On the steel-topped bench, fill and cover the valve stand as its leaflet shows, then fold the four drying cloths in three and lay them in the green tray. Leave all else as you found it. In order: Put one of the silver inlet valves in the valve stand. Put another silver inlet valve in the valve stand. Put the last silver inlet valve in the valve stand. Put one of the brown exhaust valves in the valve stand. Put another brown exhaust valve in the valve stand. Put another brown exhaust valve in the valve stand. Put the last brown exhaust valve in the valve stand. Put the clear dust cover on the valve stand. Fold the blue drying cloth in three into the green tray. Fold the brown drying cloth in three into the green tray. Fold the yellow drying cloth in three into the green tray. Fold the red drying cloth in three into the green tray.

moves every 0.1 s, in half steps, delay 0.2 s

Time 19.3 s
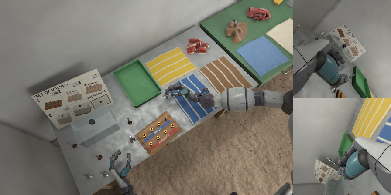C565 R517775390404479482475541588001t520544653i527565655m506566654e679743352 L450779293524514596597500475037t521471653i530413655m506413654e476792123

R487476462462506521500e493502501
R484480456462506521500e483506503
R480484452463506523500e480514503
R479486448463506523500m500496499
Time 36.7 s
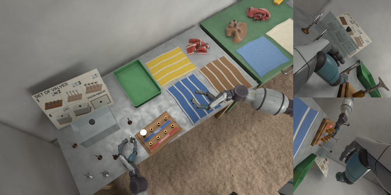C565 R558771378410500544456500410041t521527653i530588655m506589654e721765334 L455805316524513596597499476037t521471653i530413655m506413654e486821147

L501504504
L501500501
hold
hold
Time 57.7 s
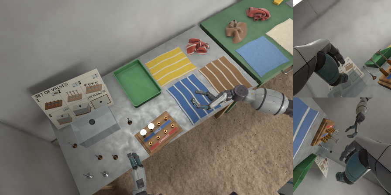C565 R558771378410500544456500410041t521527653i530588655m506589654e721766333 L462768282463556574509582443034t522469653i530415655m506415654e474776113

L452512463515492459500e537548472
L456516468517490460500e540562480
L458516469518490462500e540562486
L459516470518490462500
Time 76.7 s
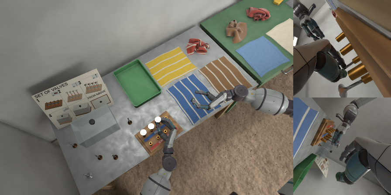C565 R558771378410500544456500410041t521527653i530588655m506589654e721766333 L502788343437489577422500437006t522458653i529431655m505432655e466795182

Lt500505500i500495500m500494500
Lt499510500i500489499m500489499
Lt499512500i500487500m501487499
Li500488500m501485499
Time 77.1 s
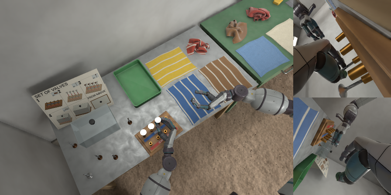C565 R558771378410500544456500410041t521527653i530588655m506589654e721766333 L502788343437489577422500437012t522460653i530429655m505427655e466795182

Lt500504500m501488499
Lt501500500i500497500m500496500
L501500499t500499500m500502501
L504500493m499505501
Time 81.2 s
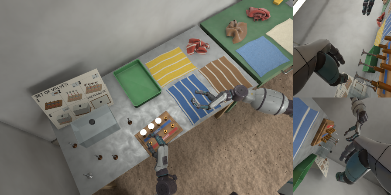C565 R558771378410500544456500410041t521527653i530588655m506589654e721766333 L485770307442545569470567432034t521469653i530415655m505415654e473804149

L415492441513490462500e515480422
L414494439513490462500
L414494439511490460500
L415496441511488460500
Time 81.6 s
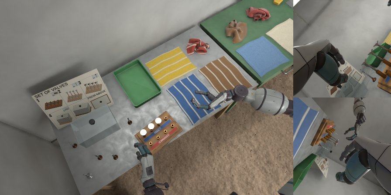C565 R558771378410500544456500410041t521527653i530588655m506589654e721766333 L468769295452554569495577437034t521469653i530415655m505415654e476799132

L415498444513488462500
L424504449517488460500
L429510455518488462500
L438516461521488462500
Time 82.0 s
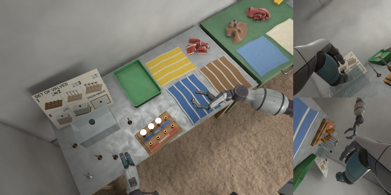C565 R558771378410500544456500410041t521527653i530588655m506589654e721766333 L452768283463559572521580444034t521469653i530415655m505415654e480797121

L441516463521488462500
L442518465521486462500
L442516465523486463500e541556507
L442518465523486463500
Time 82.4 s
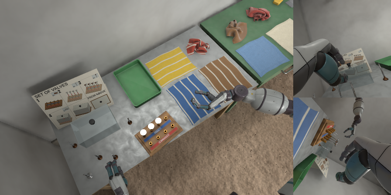C565 R558771378410500544456500410041t521527653i530588655m506589654e721766333 L440771275474557578547578458034t521469653i530415655m505415654e488808119

L443516466523488463500
L445518465523488463500
L445518465521488462500
L443520463521486462500
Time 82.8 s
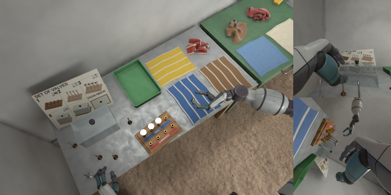C565 R558771378410500544456500410041t521527653i530588655m506589654e721766333 L429774268482550584569568475034t521469653i530415655m505415654e496817120

L443516466523486463500
L443520466523486463500
L443520466523488463500
L445530468523488463500
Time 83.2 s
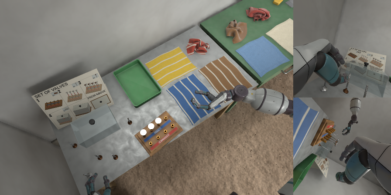C565 R558771378410500544456500410041t521527653i530588655m506589654e721766333 L417777261486541590586549491034t521469653i530415655m505415654e501825125

L446542469524486465500
L446560475525486466500
L448572479527484467500e544554549
L450576487525484472500e543550556
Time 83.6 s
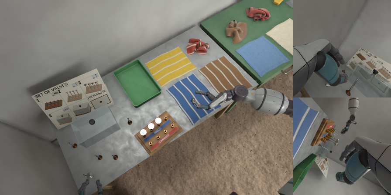C565 R558771378410500544456500410041t521527653i530588655m506589654e721766333 L406783255487528595596526505034t521469653i530415655m505415654e508833132

L455574494523486474500e538546561
L465562513517490480500
L475552528510494487500
L486538537504496496500
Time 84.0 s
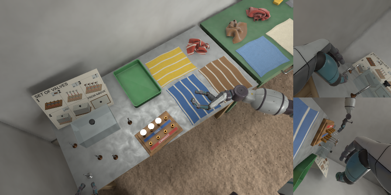C565 R558771378410500544456500410041t521527653i530588655m506589654e721766333 L396797252483515597599505516034t521469653i530415655m505415654e514842142

L490528535501498499500
L494520528
L496512521
L497508511
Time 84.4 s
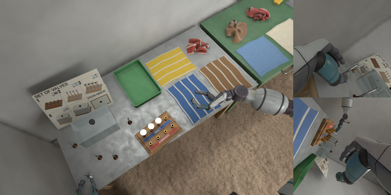C565 R558771378410500544456500410041t521527653i530588655m506589654e721766333 L393804259482512598598500518034t521469653i530415655m505415654e515844150

hold
hold
hold
L499500504t500498500i500503500m500502500
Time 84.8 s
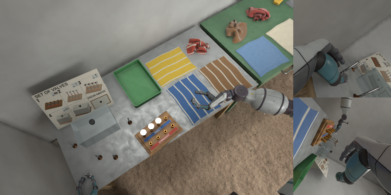C565 R558771378410500544456500410041t521527653i530588655m506589654e721766333 L393806261482512598598500519034t521469653i530415655m505415654e515845152

L497502508t500496500i500504500m500504500
L499502513i500504500
L499502513t500501500i500501500m501500500
L499500513t500497499i500503499m500501499
L499502510t500500501i500501500m500501500
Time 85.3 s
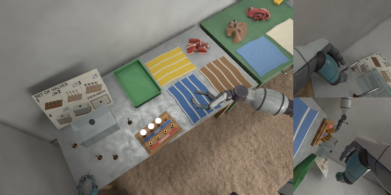C565 R558771378410500544456500410041t521527653i530588655m506589654e721766333 L393806263482512598598500518027t521466653i530419655m505419654e515845154

L500502508t501500500m500500501
L500502506t501497499i500503499m500501500
L499500504t500499500i500499500m500501500
Li500499500m500501500
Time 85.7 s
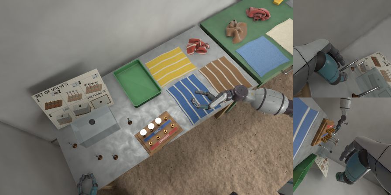C565 R558771378410500544456500410041t521527653i530588655m506589654e721766333 L392806265482512598598500518026t522466653i529420655m506419655e514845156

hold
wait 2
Lt500497500i500503500m500504500
Lt500495500i500504500m500505500
Li500504500m500505500
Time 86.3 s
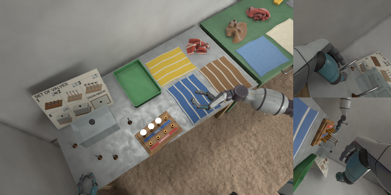C565 R558771378410500544456500410041t521527653i530588655m506589654e721766333 L392806266482512598598500519025t521465653i530420654m506419655e514845156

Lt500496500i500504500m500505500
Lt500496500i500504500m500505500
Lt500496500i500504500m500505500
Lt500496500i500505500m500506500
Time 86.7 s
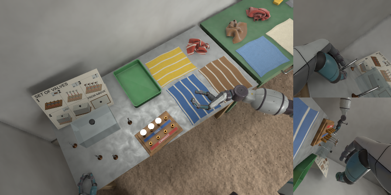C565 R558771378410500544456500410041t521527653i530588655m506589654e721766333 L392806266482512598598500519014t522460653i529424654m506426655e514845156

Lt500496500i500505500m500506500
Lt500496500i500505500m500501500
Lt499500500i500505500
Lt500498499i500502500m500502499
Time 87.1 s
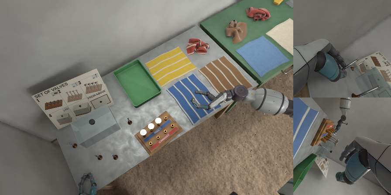C565 R558771378410500544456500410041t521527653i530588655m506589654e721766333 L392806266482512598598500519006t522457654i529430655m506431656e514845156

Lt500494498i500503499m500505498
Lt501488497i500505498m500506498
Lt501486496i500507497
hold
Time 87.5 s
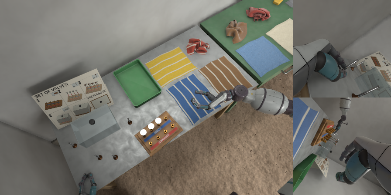C565 R558771378410500544456500410041t521527653i530588655m506589654e721766333 L392806266482512598598500519004t522457653i530432655m505432655e514845156

Lt501487496m501506498
hold
hold
L500486500
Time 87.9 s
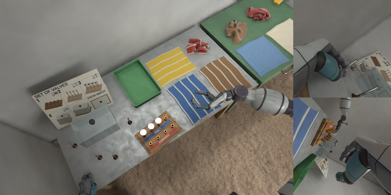C565 R558771378410500544456500410041t521527653i530588655m506589654e721766333 L392806266482512598598500519003t522455653i530432654m506432655e514845156

L500470500
L500450500
L504436501497500503500
L508422506490504513500
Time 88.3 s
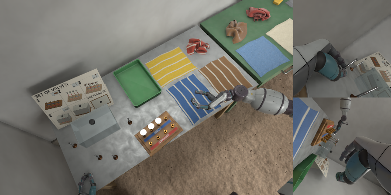C565 R558771378410500544456500410041t521527653i530588655m506589654e721766333 L392803266482512598598500519003t522455653i530432655m506432655e513844157

L514418511482510521500
L518428516476512530500e439448445
L521446516473514533500e442444436
L524458518472516534500e446440435
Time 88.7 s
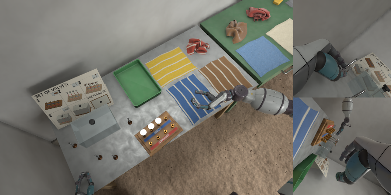C565 R558771378410500544456500410041t521527653i530588655m506589654e721766333 L394788267484519597598511514003t522455653i530432655m506433655e504838152

L524458518473516535500e445434436
L524458518473516535500
L525460517473514535500
L530460521473514535500
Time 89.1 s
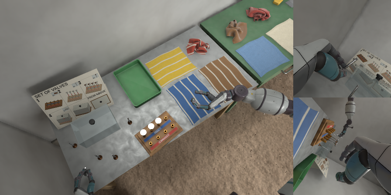C565 R558771378410500544456500410041t521527653i530588655m506589654e721766333 L399780271487534593593536500003t522455653i530432655m506433655e493825141

L537464525473514535500
L551466534475514537500
L567470544476514538500
L581476552477514540500
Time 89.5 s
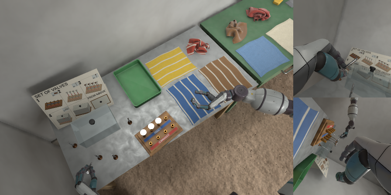C565 R558771378410500544456500410041t521527653i530588655m506589654e721766333 L405773275485548587581556483003t522455653i530432655m506433655e484812133

L588478556477514540500
L589482558479514538500
L589480558480514540500
L589482558480514540500
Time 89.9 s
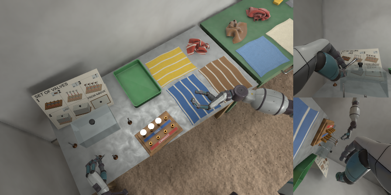C565 R558771378410500544456500410041t521527653i530588655m506589654e721766333 L421768285478556580561572466003t522455653i530432655m506433655e480807135

L591480556480514540500e468466527
L592482558480514540500e468466533
L592484558480512540500e472474542
L591490559483512540500e479486552
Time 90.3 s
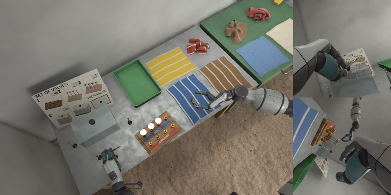C565 R558771378410500544456500410041t521527653i530588655m506589654e721767333 L439765297468560574536579451003t522455653i530432655m506433655e474802141

L589494561486512537500e483496559
L589498561487512538500e489504562
L588500562489510537500e492506568
L591502562489510537500
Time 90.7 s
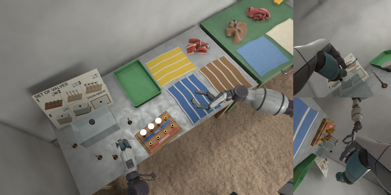C565 R558771378410500544456500410041t521527653i530588655m506589654e721766333 L456763309457558569510579440003t522455653i530432655m506433655e471802153

L591502562489510537500
L589500561489510540500
L588502559489510540500
L589502561489512540500
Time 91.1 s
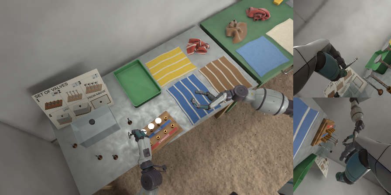C565 R558771378410500544456500410041t521527653i530588655m506589654e721766333 L474763321447551568485573434003t522455653i530432655m506433655e470803169

L588504559489512540500e497488576
L584508558490510541500e499486572
L575512552490510541500
L562518545492510542500
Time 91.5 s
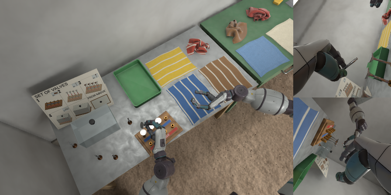C565 R558771378410500544456500410041t521527653i530588655m506589654e721766333 L491763333438539568461560430003t522455653i530432655m506433655e470802184

L550522538493510544500
L544526535494510545500
L543526534496510547500
L541528532497510545500
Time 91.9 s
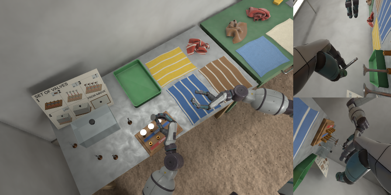C565 R558771378410500544456500410041t521527653i530588655m506589654e721766333 L503767342433523570441541430003t522455653i530432655m506433655e470800193

L537530531496510544500
L530532527494508540500
L523534523496508535500e494486511
L516542516496506530500e496494501
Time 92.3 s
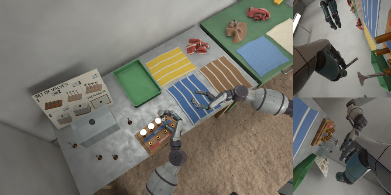C565 R558771378410500544456500410041t521527653i530588655m506589654e721766333 L511771349433503574427518434003t522455653i530432655m506433655e471799198

L507542510499506524500e499500496
L503538506499504518500
L500528503499504513500
L501514501499502507500
